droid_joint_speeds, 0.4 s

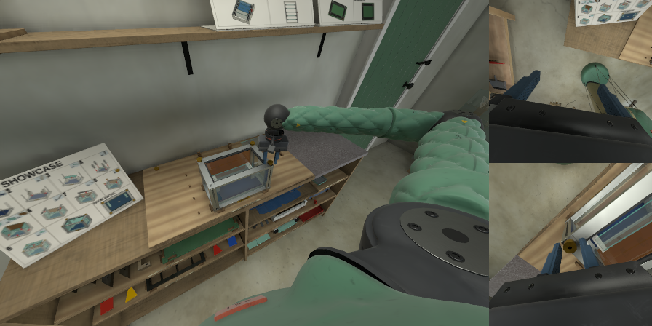R joints 70 77 -76 133 -97 89 -97, 543 -371 1053, 0 0 -100, 46 89 0, 34. L joints 23 112 -2 113 119 -102 21, 496 601 1434, 0 0 -100, 0 -100 0, 110. Torso joints 771. Base. Head -27 43. Camera 131 -36 1535, 65 -33 -69, -45 -89 0

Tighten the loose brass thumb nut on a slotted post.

[0.07, 0.01, -0.08, 0.00, 0.01, -0.02, -1.99, 0.69, 0.00, 0.00, 0.01, 0.00, 0.00, 0.00, 0.00, 0.00, -0.003, 0.000, 0.000, 0.000, 0.00, 0.00]
